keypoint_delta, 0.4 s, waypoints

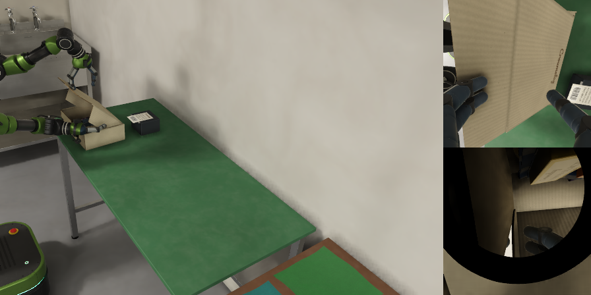R -498 957 1703, 77 9 63, -64 0 77, 19, tips 0 -19 146, 12 17 147, -12 17 147. L -593 795 1788, -4 100 -3, 77 5 64, 80, tips 0 49 145, 12 -48 147, -12 -48 147. Base. Camera 1071, 4 52 85, 100 -9 0

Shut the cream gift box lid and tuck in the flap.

R501513500502499497497499504t500500500i500500500m500500500 L500500500504500503496501497t500500500i500498500m500501500 B500500500
